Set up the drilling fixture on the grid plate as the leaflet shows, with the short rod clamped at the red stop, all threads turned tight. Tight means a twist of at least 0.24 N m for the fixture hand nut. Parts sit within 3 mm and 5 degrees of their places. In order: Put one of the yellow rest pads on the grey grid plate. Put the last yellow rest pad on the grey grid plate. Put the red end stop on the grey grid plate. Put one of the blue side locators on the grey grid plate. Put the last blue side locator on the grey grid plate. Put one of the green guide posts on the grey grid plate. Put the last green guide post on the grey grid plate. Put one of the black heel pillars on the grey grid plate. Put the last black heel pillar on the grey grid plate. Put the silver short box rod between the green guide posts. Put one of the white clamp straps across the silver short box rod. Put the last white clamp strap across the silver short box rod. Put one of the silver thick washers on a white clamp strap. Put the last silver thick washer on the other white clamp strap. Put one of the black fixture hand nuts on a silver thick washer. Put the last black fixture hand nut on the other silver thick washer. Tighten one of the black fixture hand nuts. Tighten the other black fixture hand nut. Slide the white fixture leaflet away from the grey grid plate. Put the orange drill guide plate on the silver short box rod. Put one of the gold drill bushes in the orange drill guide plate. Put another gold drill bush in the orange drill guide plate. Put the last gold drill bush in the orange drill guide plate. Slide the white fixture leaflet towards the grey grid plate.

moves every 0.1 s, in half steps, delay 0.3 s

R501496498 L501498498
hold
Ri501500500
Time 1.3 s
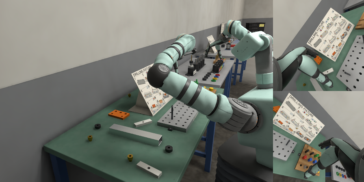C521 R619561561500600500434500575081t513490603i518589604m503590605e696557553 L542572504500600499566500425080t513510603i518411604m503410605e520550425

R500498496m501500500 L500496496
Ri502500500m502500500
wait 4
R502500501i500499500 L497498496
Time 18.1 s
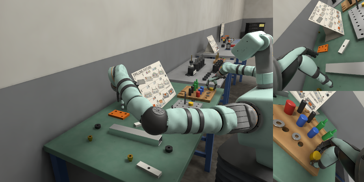C521 R644638623500600500414500550026t513518605i520556606m505557606e708592554 L477598472500600500520500402080t513510603i518411604m503410605e513577388

R488458476t500510498i499495499
R471466456500496500500
R455472436500488500500t501512498i499495499m500494498
R445478419500482500500t501513497i499494498m500493498
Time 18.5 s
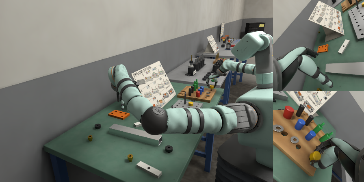C521 R644633623500600500414500550026t513518605i520556605m505556605e709589554 L477598472500600500520500402080t513510603i518411604m503410605e513577388

R441482413500480500500t501515497
R443484419499482502500
R466488448
R490494481t501514497
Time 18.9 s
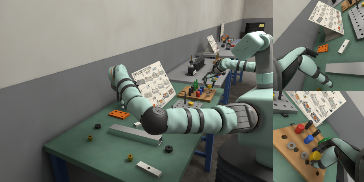C521 R633627608500600501409500542026t513518605i520556605m505556605e711585553 L477598472500600500520500402080t513510603i518411604m503410605e513577388

hold
hold
R501496498500498500500
hold
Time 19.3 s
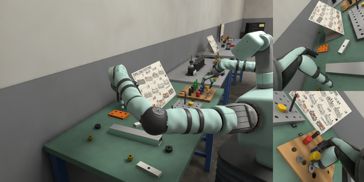C521 R626626599500600500407500537026t513518605i520556605m506556606e711584553 L477598472500600500520500402080t513510603i518411604m503410605e513577388

R487492477500496500500
R462488444500490500500e487498507
R445486419500486500500m500492497e478498511
R440486412500486500500
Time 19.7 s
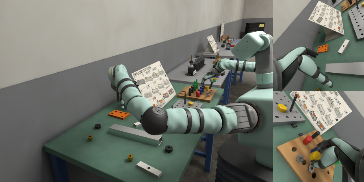C521 R626626599500600500407500536026t513518605i520556605m506556606e711584553 L477598472500600500520500402080t513510603i518411604m503410605e513577388

R440484412500486500500
R441484413499484502500
R441486413499484502500
R440486412499484502500
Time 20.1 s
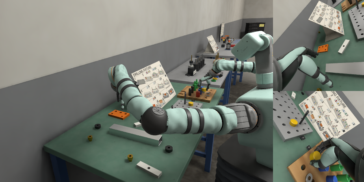C521 R614623581500600501403500526026t513518605i520556605m506556606e708584554 L477598472500600500520500402080t513510603i518411604m503410605e513577388

R440484412498484499500
R441486413498484499500
R441486415499486502500
R441484415499486502500
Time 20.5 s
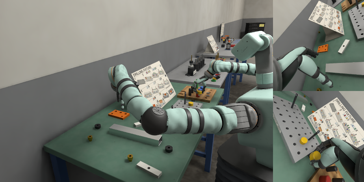C521 R600621562500600500401500514026t513518605i520556605m506556606e698587558 L477598472500600500520500402080t513510603i518411604m503410605e513577388

R441484413499484502500
R441486413499484502500
R443486414500484500500
R443484414500484500500
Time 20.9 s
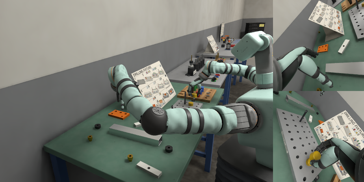C521 R586618543500600500400500503026t513518605i520556605m506556606e682588562 L477598472500600500520500402080t513510603i518411604m503410605e513577388

R441484415499484502500
R441486415499484502500
R442488416499484502500
R446490418499482502500
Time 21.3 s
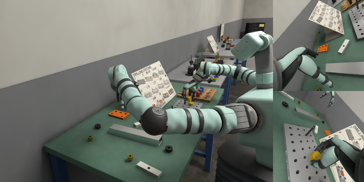C521 R573616524501600500400501491026t513518605i520556605m506556606e662588562 L477598472500600500520500402080t513510603i518411604m503410605e513577388

R452496428499484502500
R463506445499490502500
R478526464e467532481
R494554486
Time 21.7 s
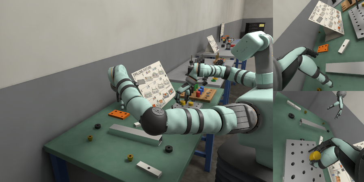C521 R560614506501600500402501478026t513518605i520556605m506556606e642586556 L477598472500600500520500402080t513510603i518411604m503410605e513577388

R503564499
R504558502
R502538501
R503514499
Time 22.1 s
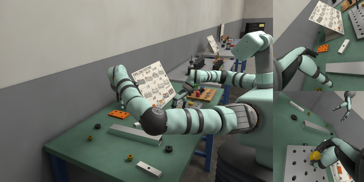C521 R555623499501600500403501475026t513518605i520556605m506556606e634592552 L477598472500600500520500402080t513510603i518411604m503410605e513577388

Rt500514497
Rm499491496
hold
hold
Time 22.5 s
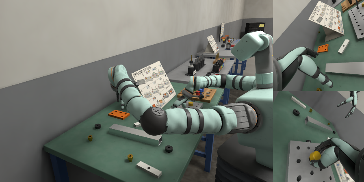C521 R555631500500600500403500475026t513518605i520556605m506556606e635598551 L477598472500600500520500402080t513510603i518411604m503410605e514577388

hold
R504496502
hold
R504496500
hold
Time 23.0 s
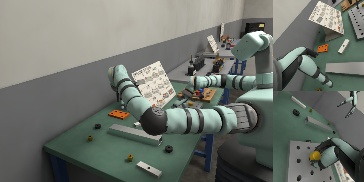C521 R555631500500600500403500475026t513518605i520556605m505556605e635598551 L477598472500600500520500402080t513510603i518411604m503410605e514577388

hold
R501500498
R501504498
R501506498
R503506499
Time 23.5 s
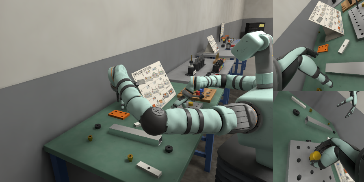C521 R555631500500600500403500475026t513518605i520556605m505556605e635598552 L477598472500600500520500402080t513510603i518411604m503410605e514577388

R503504499
R503504499
hold
hold
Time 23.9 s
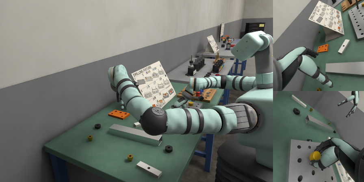C521 R555633500500600500403500475026t513518605i520556605m505556605e635600551 L477598472500600500520500402080t513510603i518411604m503410605e514577388

hold
hold
hold
hold
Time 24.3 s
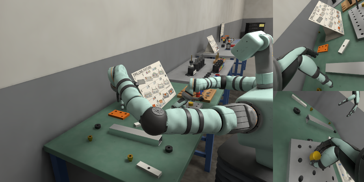C521 R555634500500600500403500475026t513518605i520556605m505556605e635600551 L477598472500600500520500402080t513510603i518411604m503410605e514577388

hold
R504504497
R504514497
R504512500
R504506500
hold
